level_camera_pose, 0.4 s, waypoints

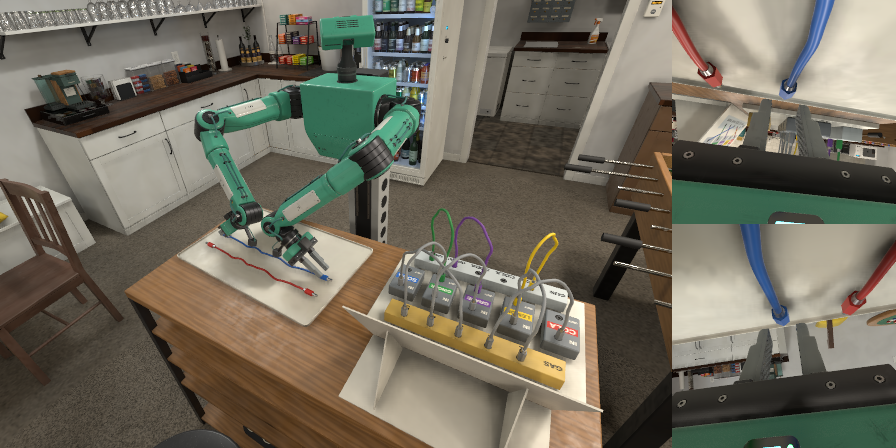R -459 736 1045, -66 61 45, -56 0 -83, 27. L -83 733 797, 67 61 -41, 52 0 85, 27. Base. Camera 775, -3 57 82, 100 5 0
R385684511434561545444500417027 L479683449567561459552500585027 B500500500

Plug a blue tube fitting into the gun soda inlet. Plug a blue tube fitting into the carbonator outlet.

R385689511434560544444500417027 L479688449567561459553500585027
